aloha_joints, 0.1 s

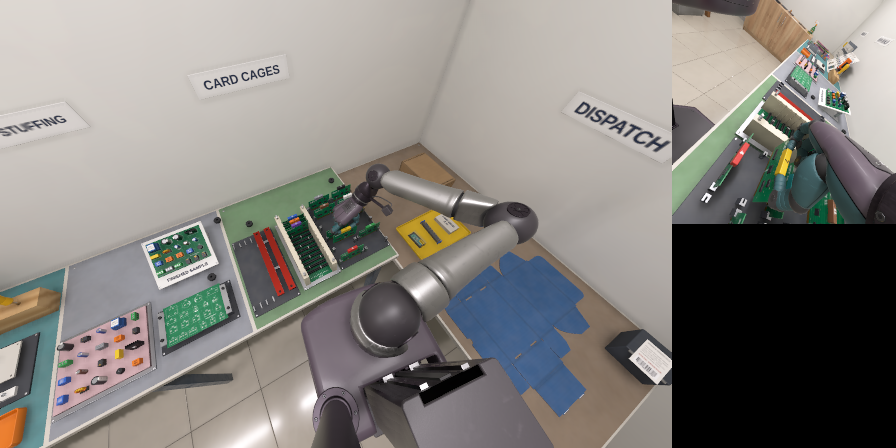R joints 77 85 80 109 -50 67 -79, 402 -52 125, 0 2 -100, -15 99 2, 22, tips 17 21 106, 17 72 107, 6 44 67, -9 40 59, -21 40 53. Torso joints 807. Base. Camera 8 127 824, 52 -19 -84, -34 -94 0
[1.351, 1.480, 1.399, 1.898, -0.879, 1.178, -1.382, 0.22, 0.017, 0.021, 0.106, 0.017, 0.072, 0.107, 0.006, 0.044, 0.067, -0.009, 0.040, 0.059, -0.021, 0.040, 0.053, 0.807, 0.000, 0.000, 0.000]

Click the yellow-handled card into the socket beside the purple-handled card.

[1.246, 1.408, 1.482, 1.871, -0.805, 1.184, -1.281, 0.07, 0.017, 0.028, 0.105, 0.018, 0.065, 0.105, 0.006, 0.044, 0.064, -0.010, 0.041, 0.057, -0.021, 0.041, 0.052, 0.807, 0.000, 0.000, 0.000]
